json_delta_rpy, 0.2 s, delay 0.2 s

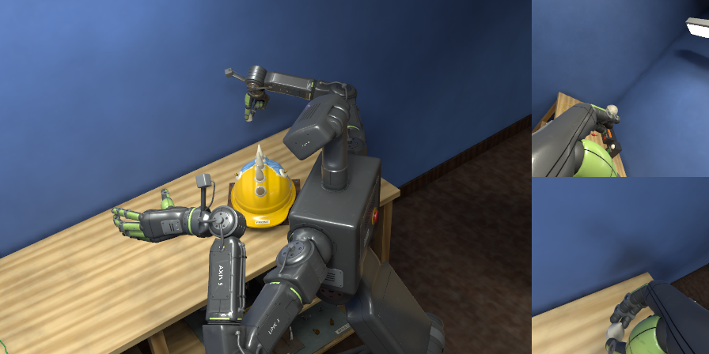R 509 -577 264, 28 18 -95, 7 -98 -16, 18, tips 15 29 124, 23 61 125, 6 63 125, -10 42 57, -22 42 52. L 379 299 587, 82 -55 -16, -56 -83 -4, 96, tips 15 12 123, 21 -106 124, 4 -106 125, -13 -107 122, -28 -104 102. Base. Camera -301 1129 1422, 33 -72 -61, -93 -35 -8

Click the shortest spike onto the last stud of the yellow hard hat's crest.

{"right": {"position": {"x": -18.7, "y": 17.3, "z": -12.4}, "rotation": {"roll": 5.3, "pitch": 3.5, "yaw": -3.9}, "grip": 0.02, "thumb": {"thumb_x": -0.5, "thumb_y": 1.6, "thumb_z": -0.5}, "index": {"index_x": 0.8, "index_y": -0.9, "index_z": -0.8}, "middle": {"middle_x": -0.9, "middle_y": -1.2, "middle_z": -0.4}, "ring": {"ring_x": 0.1, "ring_y": 1.2, "ring_z": -1.1}, "little": {"little_x": -0.4, "little_y": 0.0, "little_z": -1.0}}}
